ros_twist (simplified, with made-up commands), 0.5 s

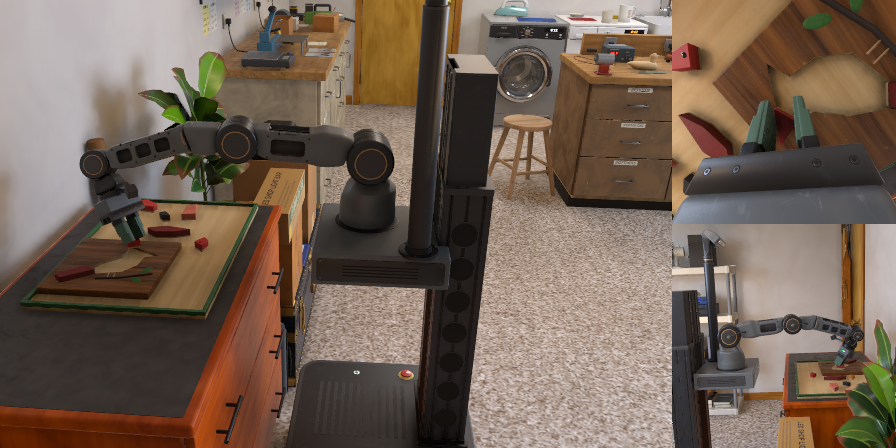R 620 106 68, -43 25 -86, 51 86 0, 23. Base. Camera 47 1514 755, 5 -91 -41, -100 -7 1

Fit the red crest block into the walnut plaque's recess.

twist: {linear: {x: 0.000, y: -0.002, z: -0.013}, angular: {x: 0.00, y: 0.00, z: 0.02}}
gripper: {position: 0.019}
cmd_vel: {linear: {x: 0.000, y: 0.000}, angular: {z: 0.000}}
